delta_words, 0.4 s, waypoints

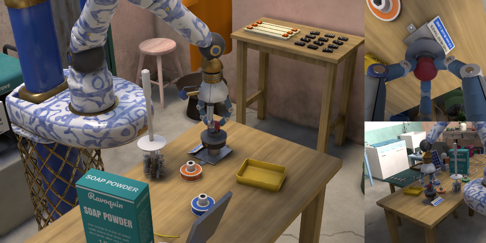R 59 774 1290, 1 100 1, 25 -1 97, 30, tips 0 -22 146, 20 11 145, -20 13 145. Base. Camera 1715, -2 51 86, 100 5 0

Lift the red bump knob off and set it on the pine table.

R up 2 tipnear 1 ccw 54 tipright 1 close 15t500532481i463479471m535478472 B500500500
